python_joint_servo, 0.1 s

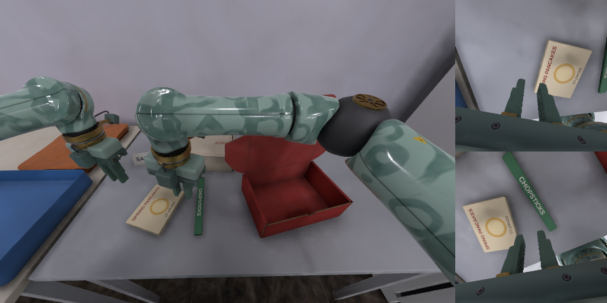R joints 112 -4 -88 88 130 -107 143, 437 111 124, 2 5 -100, -27 -96 -5, 21. L joints 114 63 -92 110 137 -113 68, 487 299 123, -2 -7 -100, -29 -96 7, 21. Torso joints 203. Base. Head 0 40. Camera 213 0 445, 76 0 -65, 0 -100 0
right.servo_j([1.962, -0.076, -1.542, 1.540, 2.277, -1.873, 2.490])
right.gripper.move(0.021)
left.servo_j([1.994, 1.096, -1.612, 1.928, 2.386, -1.966, 1.191])
left.gripper.move(0.021)
torso.move(0.203)
base.move(0.000, 0.000, 0.000)
head.move(-0.001, 0.701)

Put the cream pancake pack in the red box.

right.servo_j([1.959, -0.132, -1.540, 1.472, 2.260, -1.856, 2.491])
left.servo_j([1.996, 1.095, -1.612, 1.930, 2.388, -1.967, 1.194])
